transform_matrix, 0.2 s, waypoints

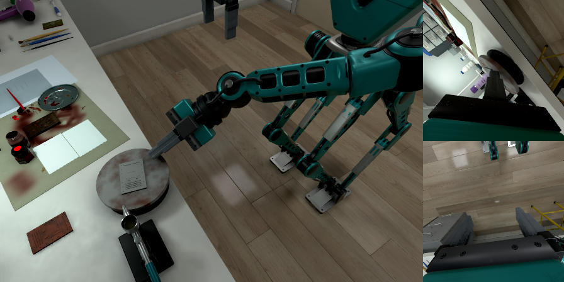R 449 -148 909, 0 0 -100, 0 100 0, 94. L 746 64 808, 84 -16 -51, -20 79 -58, 0. Camera 822 443 1265, -31 -57 -76, -85 53 -4
right matrix: -1.000 0.001 0.001 0.449 0.001 1.000 0.000 -0.148 -0.001 0.000 -1.000 0.909; gripper: 0.094
left matrix: -0.498 -0.197 0.845 0.746 -0.588 0.792 -0.162 0.064 -0.637 -0.577 -0.511 0.808; gripper: 0.000

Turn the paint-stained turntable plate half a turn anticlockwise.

right matrix: -1.000 0.001 0.000 0.449 0.001 1.000 0.000 -0.148 0.000 0.000 -1.000 0.909
left matrix: -0.501 -0.198 0.842 0.752 -0.588 0.793 -0.163 0.049 -0.635 -0.576 -0.514 0.807
